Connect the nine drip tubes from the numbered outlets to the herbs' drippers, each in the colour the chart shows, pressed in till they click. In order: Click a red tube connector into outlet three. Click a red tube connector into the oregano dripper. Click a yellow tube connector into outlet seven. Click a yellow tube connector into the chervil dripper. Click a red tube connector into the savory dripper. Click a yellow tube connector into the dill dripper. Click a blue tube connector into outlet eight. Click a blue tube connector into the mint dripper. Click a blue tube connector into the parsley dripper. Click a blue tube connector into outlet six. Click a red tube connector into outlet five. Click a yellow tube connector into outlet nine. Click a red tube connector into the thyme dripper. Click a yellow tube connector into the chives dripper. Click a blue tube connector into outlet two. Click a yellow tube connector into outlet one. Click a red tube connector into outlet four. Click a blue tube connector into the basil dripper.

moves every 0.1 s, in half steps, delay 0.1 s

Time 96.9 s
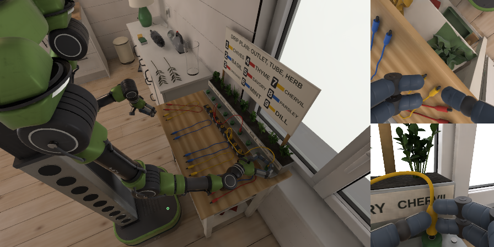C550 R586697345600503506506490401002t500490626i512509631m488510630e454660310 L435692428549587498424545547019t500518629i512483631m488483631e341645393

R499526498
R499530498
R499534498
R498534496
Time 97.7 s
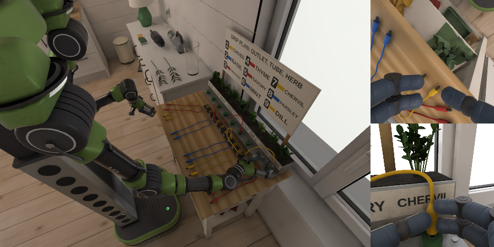C550 R586697345600502506506490401002t500491625i512510631m488510630e456659310 L435692428549587498424545547019t500518629i512483631m488483631e341645393

R501512497
hold
R502510499500500500500
hold
R502512499
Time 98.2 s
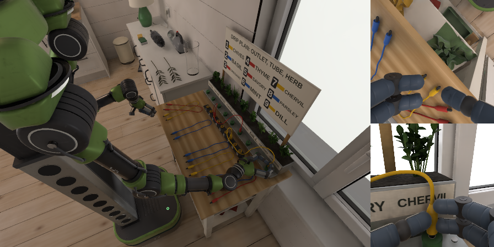C550 R586697345600502506506490401002t500491625i512510631m488510630e455659310 L435692428549587498424545547019t500518629i512483631m488483631e341645393

hold
hold
R499508498501500502500
R496504497502500504500
R495504498
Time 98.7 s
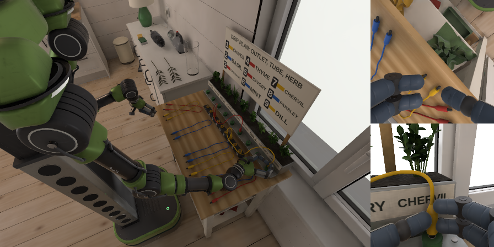C550 R585697345600502506506490401002t500491625i512510631m488510630e454660310 L435692428549587498424545547019t500518629i512483631m488483631e341645393

R495504498
hold
hold
R497512499
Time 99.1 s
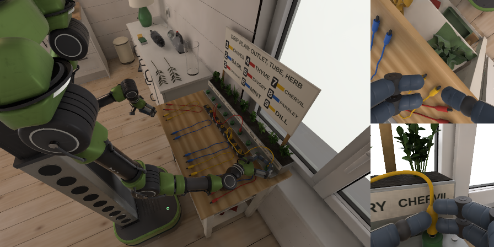C550 R585697345600503506506491401002t500491626i512509631m488510630e454660310 L435692428549587498423544547019t500518629i512483631m488483631e341645393

R499518498
R499524498
R496530497
R496534497499502503500
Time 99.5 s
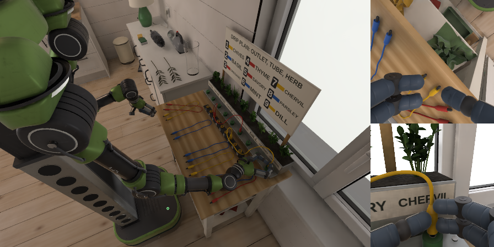C550 R585697345600502506506491401002t500491626i512509631m488510630e455659310 L435692428549587498424545547019t500518629i512483631m488483631e341645393

R496536497
hold
R498528496
hold
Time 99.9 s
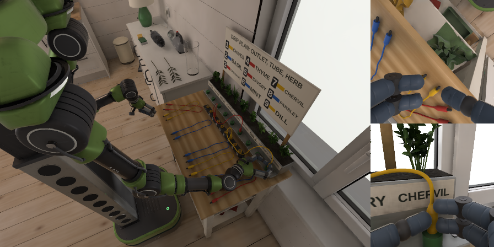C550 R585699345600502505506490401002t500491625i512510631m488510630e455659310 L435692428549587498424545547019t500518629i512483631m488483631e341645393

hold
R501516497501500502500
R501504497500500500500t500513492
R502502499t500508495i500491494m500490494
Rt500499501i500500498m500500498
Rt500492504i500507500m500506500
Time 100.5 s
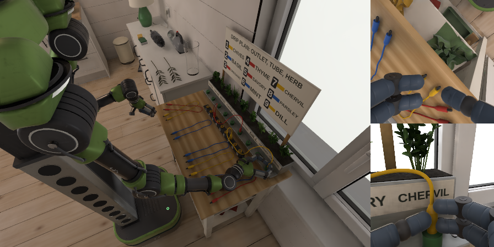C550 R585699345600502506506490401002t500491626i512510631m488510631e455660310 L435692428549587498424544547019t500518629i512483631m488483631e341645393

Rt500491504i500507500m500507500
Rt500491504i500507501m500506501
R503502496t500496501i500503500m500503500
Rt500499500
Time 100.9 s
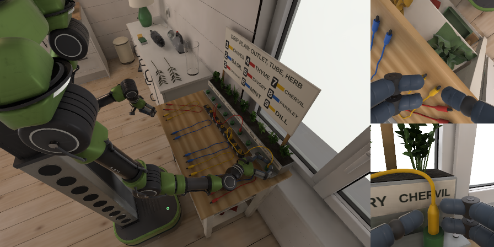C550 R585699345600502506506490401020t500481630i512517631m488517631e455659310 L435692428549587498423544547019t500518629i512483631m488483631e341645393

R498502496t500501500
R492502498t500501500
R483502498
R474500498
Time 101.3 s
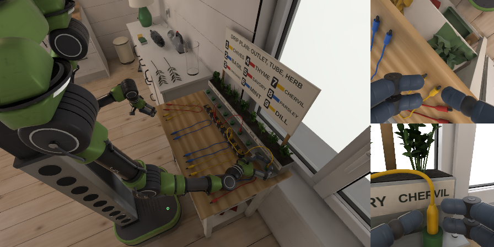C550 R585698345600502506506490401019t500482630i512517630m488517630e454660310 L435692428549587498423544547019t500518629i512483631m488483631e341645393

R469498496t500504500i500496500m500496500
R466494495t500505500i500495500m500495500
R466490495t500505500i500495500
R466486495t500505500i500495500m500495500
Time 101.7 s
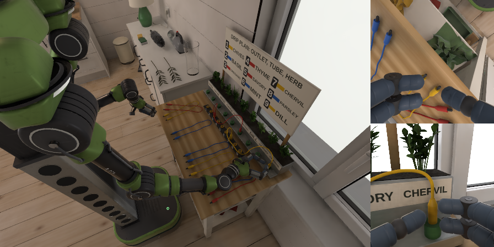C550 R579697345600502505506490401010t500486630i512513630m488513630e447661309 L435692428549587498423544547019t500518629i512483631m488483631e341645393

R470480495t500505500i500495500m500495500
R472470494504496503500t500505500i500495500m500495500
R470456495506490508500t500505500i500495500m500495500
R454436495509484520500t500504500i500495500m500495500
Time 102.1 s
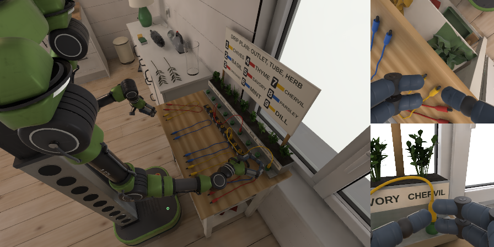C550 R574693344600503507507491401000t500491630i512508631m488509630e442661308 L435692428549587498423544547019t500518629i512483631m488483631e341645393

R435420493507480535500t500503498i500498499m500498499
R409426491501484549500t500509494i500494496m500494496
R392444489493494563500t500514489i500489493m500489493
R381468493486506571500t500515488i500487493m500488493
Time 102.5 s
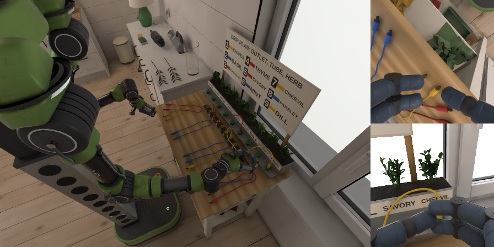C550 R560680344594528518519497402000t500498627i512504629m488504629e426661306 L435692428549587498424544547019t500518629i512483631m488483631e341645393

R379482498480516574500t500510493i500492496m500492496
R378498506484514572500t500503499i500497499m500497499
R375510512491506573500t500499501i500500501m500500501
R374522524497494572500t500497502i500502502m500502502
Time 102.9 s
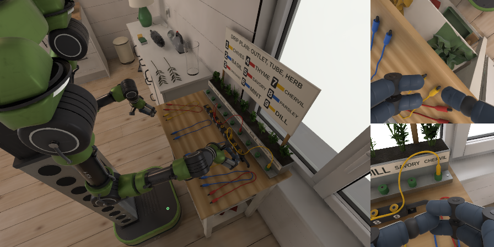C550 R541678345578561508515494401000t500498627i512503629m488503629e418660304 L435692428549587498424545547019t500518629i512483631m488483631e341645393

R373532533499484575500t500497501i500502501m500502501
R378538542495476575500t500496501i500503501m500503501
R382540547488472576500t500491501i500508501m500508501
R389540547483470575500t500487501i500512500m500512500
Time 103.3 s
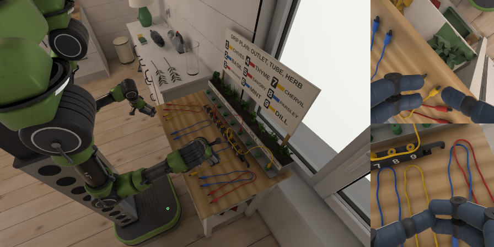C550 R519684351545588512524500403000t500494629i512506631m488506631e418660303 L435692428549587498424544547019t500518629i512483631m488483631e341645393

R399538544477468571500i500511500m500511500
R414534539475468563500
R429528533473470553500i500503500m500503500
R450520522481478537500m500500499
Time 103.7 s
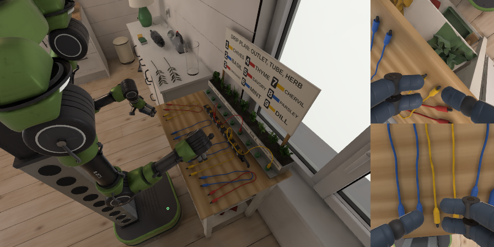C550 R500690358503600501542500409019t500482629i512517631m488518631e431662306 L435692428549587498423544547019t500518629i512483631m488483631e341645393

Rm500499500
hold
R498502501
hold
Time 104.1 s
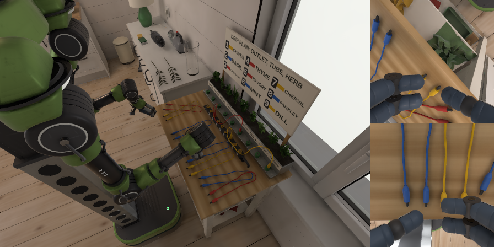C550 R496691360495600497547500412018t500482629i512517631m488517631e434662307 L435692428549587498424544547019t500518629i512483631m488483631e341645393

hold
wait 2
B500495500
B500484500
B501471501
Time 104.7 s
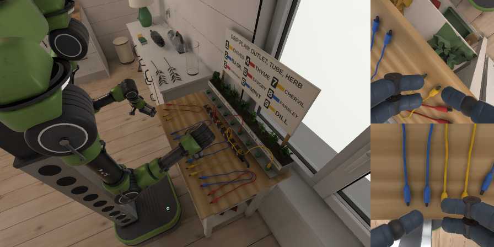C550 R496691360495600497547500412018t500482629i512517631m488517631e435662307 L435692428549587497424545546019t500518629i512483631m488483631e341645393

B501459501
B501449501
L507500487 B501443501
B501440501
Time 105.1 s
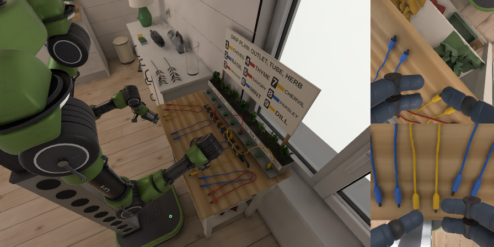C550 R505692340494600497547500412018t500482629i512517631m488517631e444662285 L444692408549587498423544547019t500518629i512483631m488483631e350645371

B501440501
L490506519 B501445501
L491502514 B501453501
B500463500
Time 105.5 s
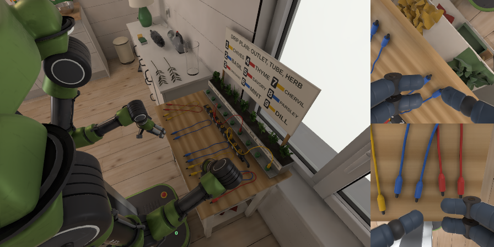C550 R515692319494600497547500412018t500482629i512517631m488517631e455662264 L454692386549587498423544546019t500518629i512483631m488483631e361645345

B500475500
B500488500
hold
hold
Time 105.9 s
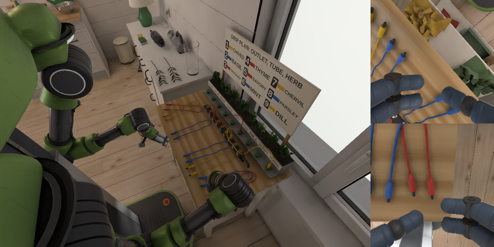C550 R518692310494600497547500412018t500482629i512517631m488517631e457662258 L457692377549587498423544546019t500518629i512483631m488483631e364645339

hold
hold
hold
hold
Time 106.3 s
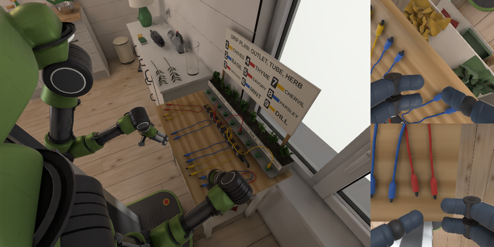C550 R518692311494600497547500412018t500482629i512517631m488517631e457662258 L457693379549587498423544546019t500518629i512483631m488483631e364645339

hold
R498500501
hold
L498500501
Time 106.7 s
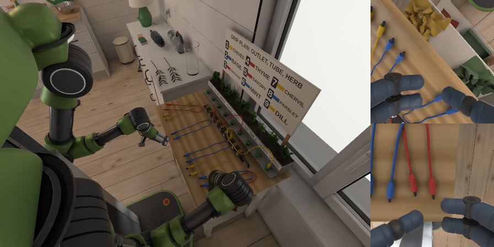C550 R518692311494600497547500412018t500482629i512517631m488517631e457662258 L457692378549587498423544546019t500518629i512483631m488483631e364645339

hold
hold
R502520499
R504542500
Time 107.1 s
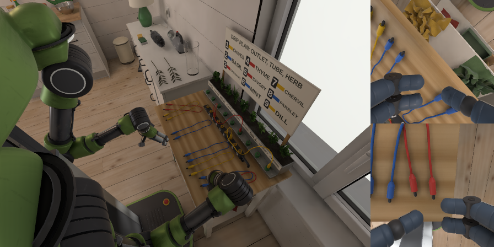C550 R518692311494600497547500412018t500482629i512517631m488517631e457662258 L457692378549587498423544546019t500518629i512483631m488483631e364645339

R506560499
R504566500
R503564501
R500560500500500500500
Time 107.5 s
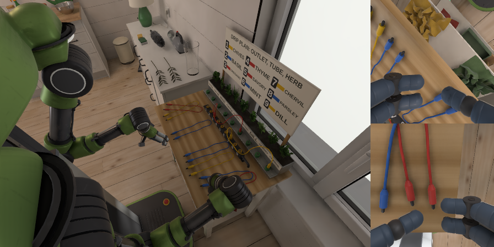C550 R519700311494600497547500412018t500482629i512517631m488517631e456662257 L457692378549587498423544546019t500518629i512483631m488483631e364645339

R500550500
R499540498
R500530500
R499524498
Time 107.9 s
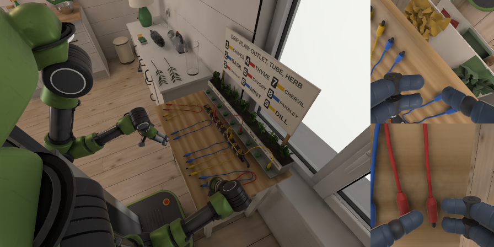C550 R519710311494600497547500412018t500482629i512517631m488517631e455662257 L457692378549587498423544546019t500518629i512483631m488483631e364645339

hold
hold
R499502498
R501502497
